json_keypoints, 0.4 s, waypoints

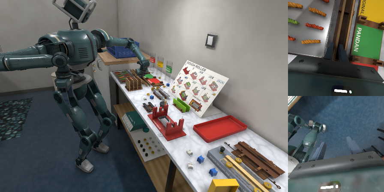R 270 -347 179, 0 1 -100, 51 -86 -1, 66. L 304 454 29, -42 37 -83, 66 75 0, 18. Base. Camera 908 -841 597, -34 81 -48, 91 41 4
{"right": {"points": [269.5, -348.0, 298.6, 247.8, -309.6, 179.0, 292.1, -383.5, 178.2]}, "left": {"points": [354.4, 410.1, 128.7, 316.7, 468.6, 29.1, 291.9, 440.3, 29.0]}, "base": [0.0, 0.0, 0.000]}

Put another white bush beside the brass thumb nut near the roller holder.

{"right": {"points": [269.4, -347.7, 298.5, 247.6, -309.3, 178.9, 292.0, -383.2, 178.1]}, "left": {"points": [353.7, 410.8, 203.2, 316.8, 469.6, 103.5, 291.7, 441.5, 103.4]}, "base": [0.2, 0.1, 0.000]}
